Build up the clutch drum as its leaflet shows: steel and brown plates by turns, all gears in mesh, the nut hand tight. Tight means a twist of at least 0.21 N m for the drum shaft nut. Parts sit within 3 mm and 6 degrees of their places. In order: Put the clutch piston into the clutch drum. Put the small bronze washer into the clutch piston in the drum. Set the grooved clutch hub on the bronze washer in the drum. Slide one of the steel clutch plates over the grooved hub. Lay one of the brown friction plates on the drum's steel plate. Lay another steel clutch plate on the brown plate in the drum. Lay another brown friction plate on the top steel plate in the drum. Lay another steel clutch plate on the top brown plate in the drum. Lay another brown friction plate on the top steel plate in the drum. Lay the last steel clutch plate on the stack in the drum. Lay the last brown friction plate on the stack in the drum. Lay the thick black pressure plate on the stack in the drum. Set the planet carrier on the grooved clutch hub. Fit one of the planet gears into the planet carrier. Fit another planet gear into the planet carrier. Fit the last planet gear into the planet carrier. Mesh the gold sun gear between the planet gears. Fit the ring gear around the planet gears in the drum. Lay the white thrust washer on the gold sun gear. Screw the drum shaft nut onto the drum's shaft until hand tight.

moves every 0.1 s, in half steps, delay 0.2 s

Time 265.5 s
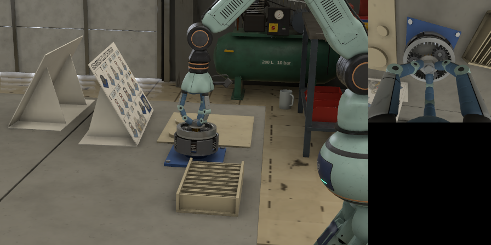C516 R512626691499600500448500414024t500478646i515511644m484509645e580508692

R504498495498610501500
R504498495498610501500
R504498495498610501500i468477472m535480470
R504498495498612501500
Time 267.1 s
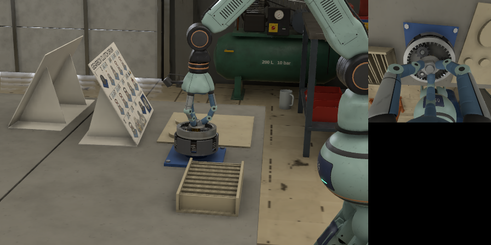C516 R513626691500600500564500577024t500480645i518511645m487513645e580509692

R498498497498564501500t499531480i459481468m528473471
Ri456486468m525472472
Ri454488468m524470473
hold
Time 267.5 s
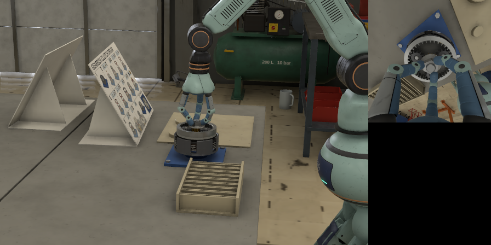C516 R513626690499600500596500528025t500481645i524503645m493515643e580508691

R498496501500502500500t500524486i461488475m522476478
Rt500509496i486496495m508491495
Rt500499500i501500500m499500500
Rt500497500i502501500m497501500
Rt500495500i503502500m496502500
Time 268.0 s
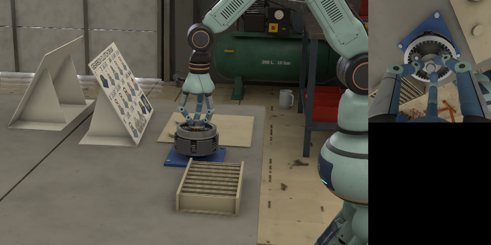C516 R513626690499600500596501528026t500480645i525504646m493516644e580508691

Rt500488500i507508500m484505501
Rt500488501i504510501m481505502
Rt500493501i501509501m484499502
Ri498505500m492497501
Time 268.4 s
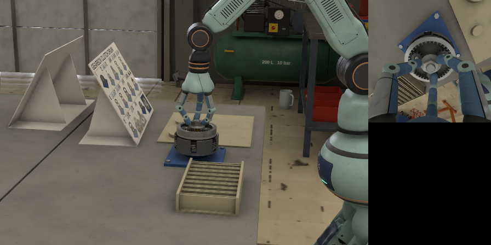C516 R513626691499600500596501527042t500471646i530509646m483520645e580508691

Rt500501500m497496501
R500498500i499501500
R500482500m500499500
R500462500
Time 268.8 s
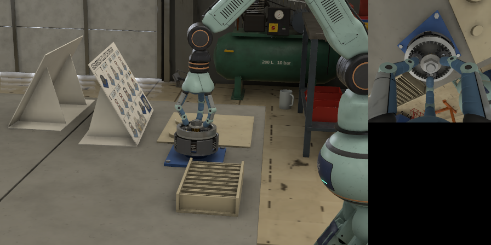C516 R513626690499600500596501527051t500467647i529516646m471517647e580508691

R500436500
R500418500
R500418500
R500432500
